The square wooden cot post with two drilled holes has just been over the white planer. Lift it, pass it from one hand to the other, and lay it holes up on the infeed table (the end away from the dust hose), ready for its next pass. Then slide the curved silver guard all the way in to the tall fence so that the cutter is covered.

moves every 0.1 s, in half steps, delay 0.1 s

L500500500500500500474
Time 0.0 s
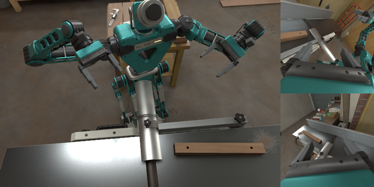C558 R473634346559541430425496434094e383655395 L570653376424545454436459565094e626690439

L501504496500496500500
L500508490501492498500
L500516483503484499500
L499522473504476501500
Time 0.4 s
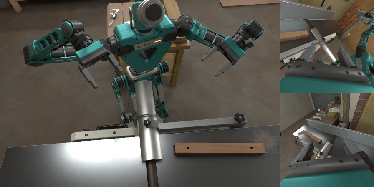C558 R473634346559541430425496434094e383655395 L570654375426545450433459562070e627690439

L501528467506470499500
L502532462505466496500
L502532462507466497500
L502532462506466499500
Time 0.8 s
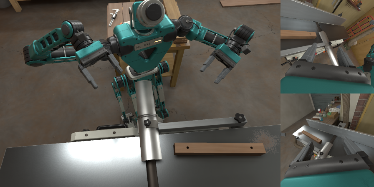C558 R473634346559541430425496434094e383655395 L570661367440549436420458543068e627691442

L502532462506464499500
L502532465507466497500
L502532465505466496500
L502534465504466498500
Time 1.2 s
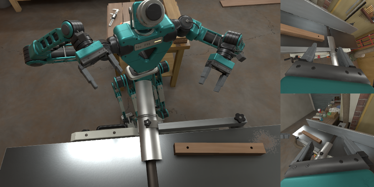C558 R473634346559541430425496434094e383655395 L570668359460553425411458518068e627690441

L502532465506466499500
L502532465507464497500
L502532465507464497500
L503532468506466499500
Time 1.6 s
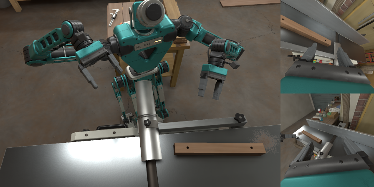C558 R473634346559541430425496434094e383655395 L571675351482557420409459492068e625690434

L504532469506466499500
L503532468507466497500
L503532468507466497500
L503534468504464498500
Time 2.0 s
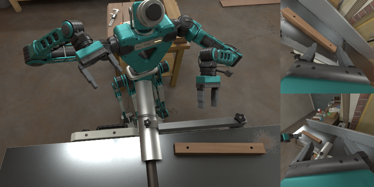C558 R473634346559541430425496434094e383655395 L571683344504561421414461466068e619690424

L501532470504464498500
L501532470507466497500e472484459
L501532470507466497500e477470463
L502532472506466499500e473470462
